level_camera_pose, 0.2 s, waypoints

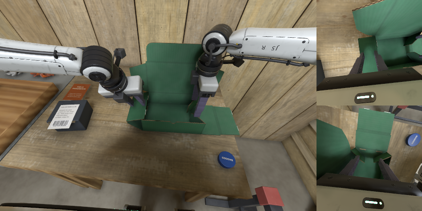R 154 398 343, 2 100 2, -7 2 -100, 77. L -85 394 354, 19 91 37, 98 -18 -8, 39. Base. Camera 481, 0 76 65, 100 0 0
R539600336502600502493502400077 L479598339519591537598482492039 B500500500

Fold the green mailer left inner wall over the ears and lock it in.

R538601336501600500493500400076 L480604338514591540599488492041
